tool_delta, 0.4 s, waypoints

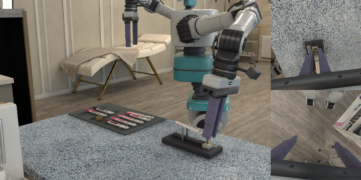R -21 153 1692, 0 100 0, -26 0 -97, 128. L 203 326 826, -18 98 0, -68 -13 -73, 16. Camera 387, 0 23 97, 100 1 0

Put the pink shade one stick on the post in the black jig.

R500500500 L500500518511511502496
